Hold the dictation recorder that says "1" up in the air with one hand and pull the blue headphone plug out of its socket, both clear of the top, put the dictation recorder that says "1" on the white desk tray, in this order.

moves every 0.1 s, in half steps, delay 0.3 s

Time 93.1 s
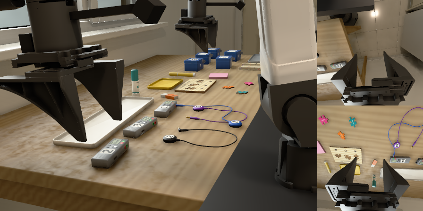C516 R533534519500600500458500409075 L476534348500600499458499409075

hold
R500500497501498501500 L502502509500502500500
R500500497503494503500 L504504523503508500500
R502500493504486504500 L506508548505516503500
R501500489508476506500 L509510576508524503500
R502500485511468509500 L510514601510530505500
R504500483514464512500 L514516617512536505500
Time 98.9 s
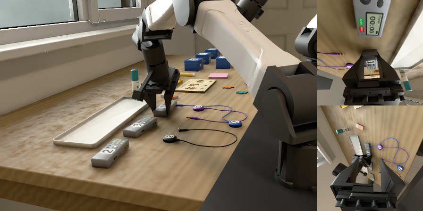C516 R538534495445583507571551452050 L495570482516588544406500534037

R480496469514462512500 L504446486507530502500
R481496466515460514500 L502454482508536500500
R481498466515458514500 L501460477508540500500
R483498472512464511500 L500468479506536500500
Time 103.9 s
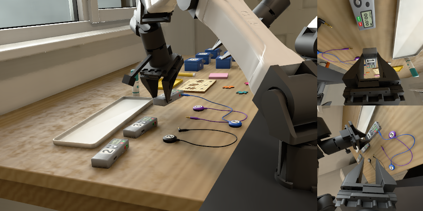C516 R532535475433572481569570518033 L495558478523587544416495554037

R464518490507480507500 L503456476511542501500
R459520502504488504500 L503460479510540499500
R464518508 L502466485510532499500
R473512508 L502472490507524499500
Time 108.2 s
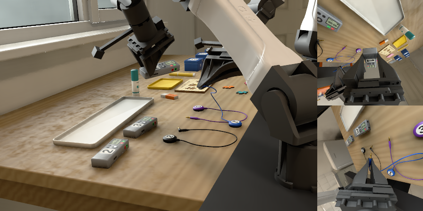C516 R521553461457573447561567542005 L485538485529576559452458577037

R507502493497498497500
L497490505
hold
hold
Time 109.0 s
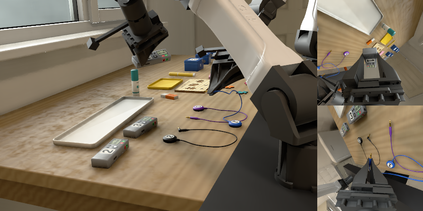C516 R526554456465571439563566542005 L481532492523569568455445570037

R480516537508514476500 L457518450488480489500
R475520547513520470500 L448526434484474485500
R475522552516522467500 L446534422480470483500
R472524555516522464500 L442538418478468482500
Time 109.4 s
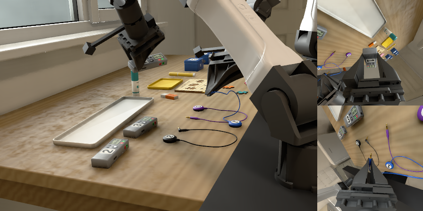C516 R523555459468575443569560541005 L477535487521571567449450570037

R471524558516522464500 L439540415478468482500
R470526559516522464500 L438536413480468481500
R473526559516522464500 L440538412478468482500
R471526561516522461500 L442540412478470482500
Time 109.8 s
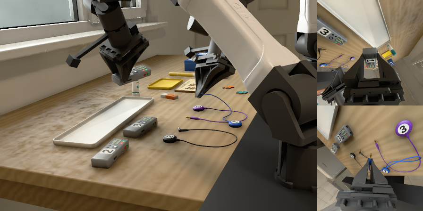C516 R518559469478586454584541535005 L467542472517578560431466564037

R471526561516520461500 L442542415478470482500
R473522557515518465500 L449536422481472482500
R479518548513516470500 L455530432484476485500
R484514536510512475500 L469522450486482488500
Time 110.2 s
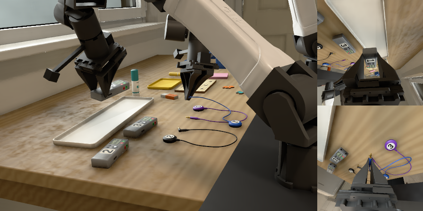C516 R512564480493594466595516526005 L455549456515584552417482552037

R489510526508510482500 L479518465490486492500
L491510481495492494500
hold
hold
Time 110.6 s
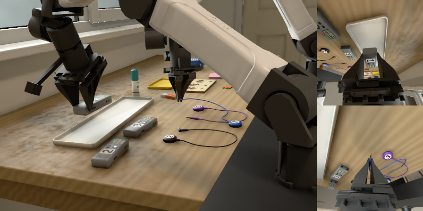C516 R508567488508596473598497518005 L447554444516587546409495541037

L501500499
L500502500
R503506503 L501510501
R503512503504500499500 L501518504501500499500
R504518504508500500500 L501530510504500499500
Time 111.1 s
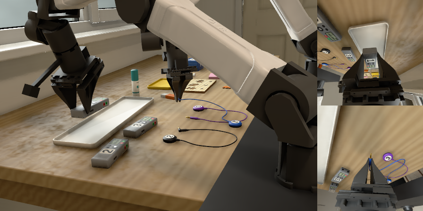C516 R507567489509596474598495517005 L447555442516588545408497539037

R504522504510500502500 L501542516507500499500
R504524504 L501550516507500499500
R503522503504500502500 L502552511506500497500
R501516501 L502544509
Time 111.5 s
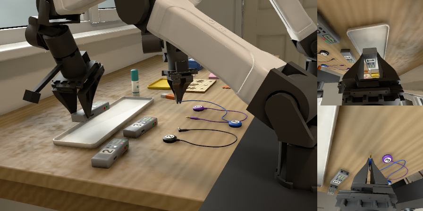C516 R507569489509597477598494517005 L447559443516587546408497540037

R501512501 L504534507504500499500
R500506500501502499500 L503524506
hold
R499502501 L503512503
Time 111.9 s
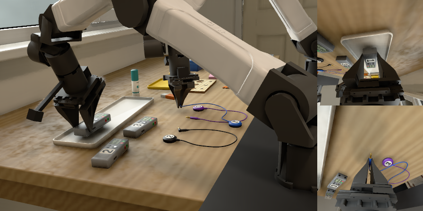C516 R508572490508598480598495517005 L447568445517586548408496540037

hold
hold
hold
R500500500500500500521 L503506503501500499513
R500498500 L501502501
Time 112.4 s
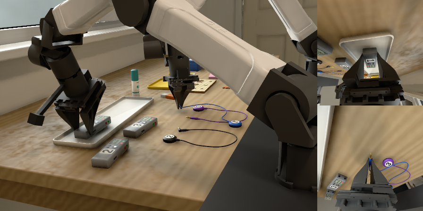C516 R508573490509598480598495517005 L447569445516586548408495539037

R500492500 L500496503500500500500
R500482500 L500488503
R501462501 L500476500
R505442503 L504462499
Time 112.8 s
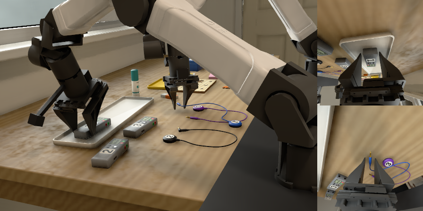C516 R508573489509597480598495517026 L447569445517586549408496539050

R513424502 L506444492
R520414501 L508430485
R521418503 L511426479
R521434503 L513430475
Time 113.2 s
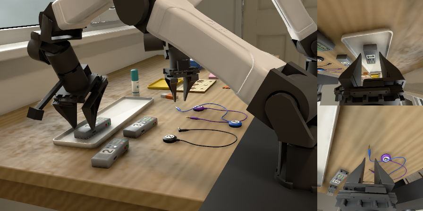C516 R508565490509598480599495516026 L447564445517586548408496539050

R515458502 L510444478
R507480502 L508460482
L505478490
hold
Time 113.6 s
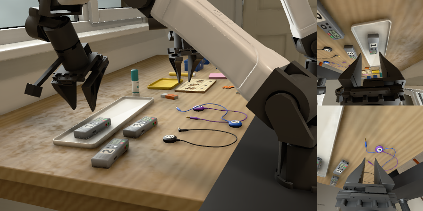C516 R512552490509598480599495516026 L449552441516586548408496539050

hold
hold
hold
hold
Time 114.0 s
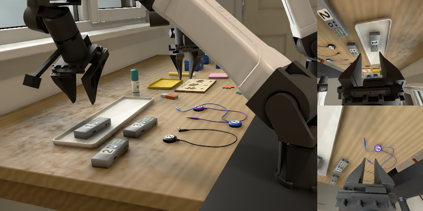C516 R513551490509597480599494516026 L449548439516586548408496539050

hold
L501496499
hold
hold
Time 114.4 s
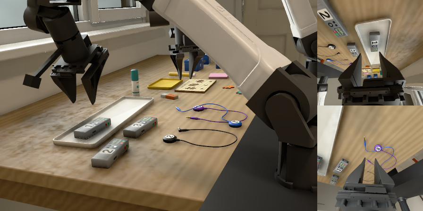C516 R513551490509597480599494516026 L449548439516586548408496539050

hold
hold
hold
hold
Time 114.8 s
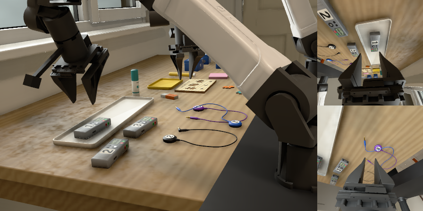C516 R513551490509597480599494516026 L449548439516586548408496539050

hold
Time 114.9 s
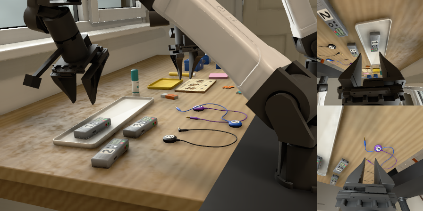C516 R512551490509597480599494516026 L449548439516586548408496539050

hold
hold
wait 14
L500496500
done
